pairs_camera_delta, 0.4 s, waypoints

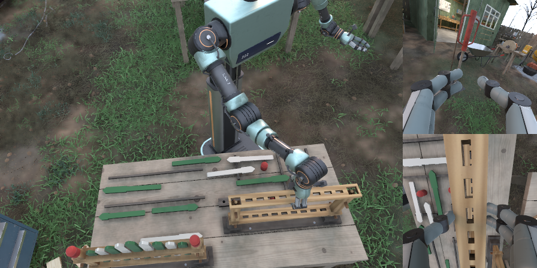R 353 235 1026, 7 52 85, 8 85 -52, 46, tips 0 -32 145, 12 32 146, -12 31 146. L 932 -489 1538, 77 59 -24, -59 53 -60, 24, tips 0 21 146, 12 -20 147, -12 -20 146. Base. Camera 1323, -8 -56 -82

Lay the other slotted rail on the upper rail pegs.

R: position x=+1 y=+11 z=+15 rotation rx=+0.2 ry=+0.8 rz=+0.2 grip=-15 thumb thumb_x=+0 thumb_y=+27 thumb_z=-9 index index_x=+0 index_y=-21 index_z=-5 middle middle_x=+0 middle_y=-22 middle_z=-6 | L: position x=+0 y=+0 z=+0 grip=+1 thumb thumb_x=+0 thumb_y=+0 thumb_z=+0 index index_x=+0 index_y=+0 index_z=+0 middle middle_x=+0 middle_y=+0 middle_z=+0 | base forward=+0 left=+0 turn_left=+0.0
